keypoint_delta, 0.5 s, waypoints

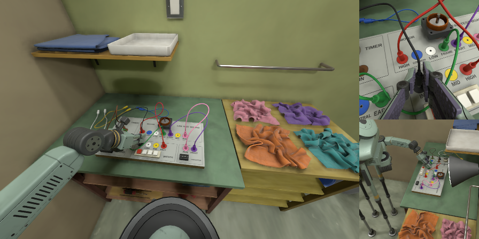R -186 446 351, 30 72 62, 90 0 -43, 13. Base. Camera 513, 0 69 73, 100 0 0

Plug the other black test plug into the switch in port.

R501487505494523474486523478 B500500500
